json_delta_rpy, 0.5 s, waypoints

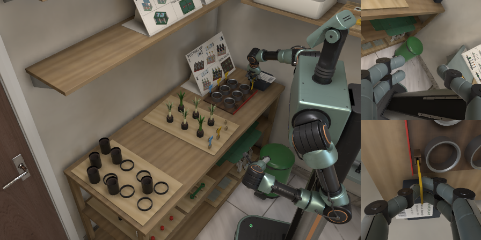R 295 -770 129, -8 -32 -94, 92 -39 6, 0, tips 0 -7 145, 12 7 146, -12 7 146. L 207 51 254, -8 -84 -53, -73 -31 60, 44, tips 0 31 145, 12 -30 147, -12 -30 147. Base. Camera 280 1110 1409, 19 -72 -67, -97 -26 0

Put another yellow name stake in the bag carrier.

{"right": {"position": {"x": -0.4, "y": -0.7, "z": -12.8}, "rotation": {"roll": 0.3, "pitch": -0.1, "yaw": 0.0}, "thumb": {"thumb_x": 0.0, "thumb_y": 24.5, "thumb_z": -15.1}, "index": {"index_x": 0.0, "index_y": -20.4, "index_z": -11.4}, "middle": {"middle_x": 0.0, "middle_y": -19.3, "middle_z": -9.4}}, "left": {"position": {"x": 0.0, "y": 0.1, "z": 0.0}, "thumb": {"thumb_x": 0.0, "thumb_y": -0.2, "thumb_z": 0.3}, "index": {"index_x": 0.0, "index_y": -1.0, "index_z": 0.1}, "middle": {"middle_x": 0.0, "middle_y": -1.1, "middle_z": 0.1}}}
